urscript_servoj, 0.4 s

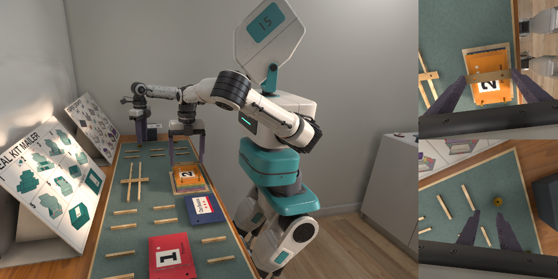R joints 92 42 -81 65 -92 100 -128, 573 -330 62, 0 1 -100, -47 -88 -1, 37. L joints 121 14 -108 101 -62 76 171, 389 11 88, 0 0 -100, -100 -2 0, 105. Torso joints 306. Base. Camera 503 885 505, -21 -91 -35, -98 21 3
servoj([1.6031, 0.7258, -1.4171, 1.1372, -1.6122, 1.7384, -2.2419]) # right
rq_move(181) # right
servoj([2.1087, 0.2385, -1.8879, 1.7674, -1.0799, 1.3194, 2.9761]) # left
rq_move(47) # left
set_torso([0.306])
set_base([0.000, 0.000, 0.0000])

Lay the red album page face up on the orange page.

servoj([1.6029, 0.7053, -1.4293, 1.0084, -1.6395, 1.7160, -2.4478]) # right
servoj([2.1077, 0.2387, -1.8884, 1.7658, -1.0801, 1.3205, 2.9745]) # left
rq_move(59) # left
set_base([0.000, 0.000, -0.0002])
